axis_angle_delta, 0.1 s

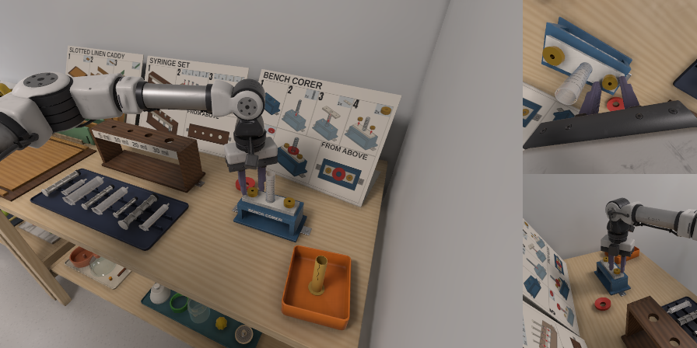R 754 -288 94, 0 0 -100, -61 79 0, 34. Base. Camera 272 -501 529, 74 29 -60, 36 -93 -1

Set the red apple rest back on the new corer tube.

position: 1.3 0.9 1.3; rotation: -0.26 -0.30 0.92 9.8; gripper: 3.9
